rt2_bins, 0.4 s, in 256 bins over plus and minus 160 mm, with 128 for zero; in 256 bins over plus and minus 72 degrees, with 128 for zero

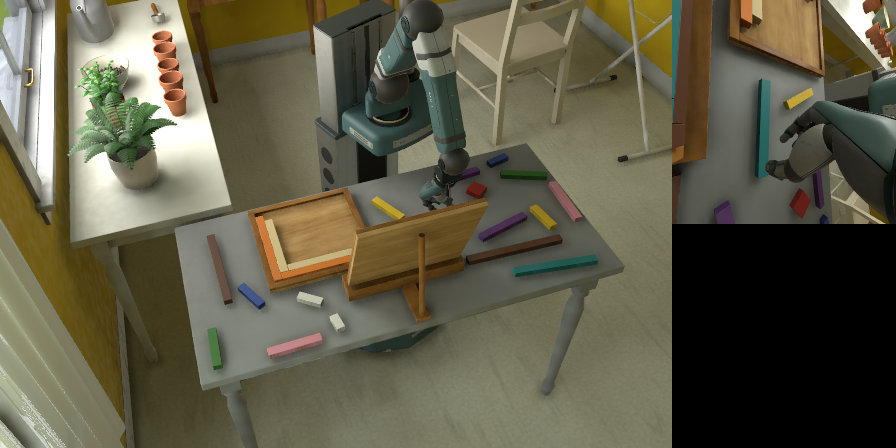R 375 -66 863, 22 36 -91, -88 -33 -35, 21, tips 15 22 124, 15 72 125, 7 43 74. Base. Camera 1311 -1060 2216, -58 39 -72, 60 80 -5

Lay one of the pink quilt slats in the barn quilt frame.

0 162 217 125 128 134 158 200 128 128 128 128 128 128 128 128 128 128 128 128
